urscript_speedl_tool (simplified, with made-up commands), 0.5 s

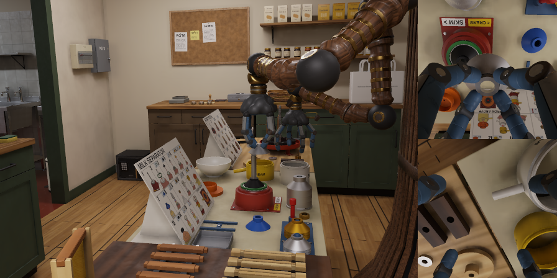R 408 417 1918, 1 100 0, -99 1 -15, 148, tips 0 -84 179, 84 0 179, 0 84 179, -83 0 179. L 175 298 1441, 0 100 0, 55 0 -83, 30, tips 0 25 178, 25 0 179, 0 -25 178, -25 0 178. Base. Camera 1337, -1 19 98, 100 3 0

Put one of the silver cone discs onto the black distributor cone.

right: speedl(in_tool([-0.002, 0.000, 0.001, 0.00, 0.00, 0.00]), a=5)
right: rq_move(61)
right: set_thumb([0.000, 0.000, 0.000])
right: set_index([0.000, 0.000, 0.000])
right: set_middle([0.000, 0.000, 0.000])
right: set_ring([0.000, 0.000, 0.000])
left: speedl(in_tool([0.050, -0.116, 0.007, 0.01, -0.01, 0.00]), a=5)
left: rq_move(235)
left: set_thumb([0.000, 0.000, 0.000])
left: set_index([0.000, 0.000, 0.000])
left: set_middle([0.000, 0.000, 0.000])
left: set_ring([0.000, 0.000, 0.000])
set_base([0.000, 0.000, 0.000])
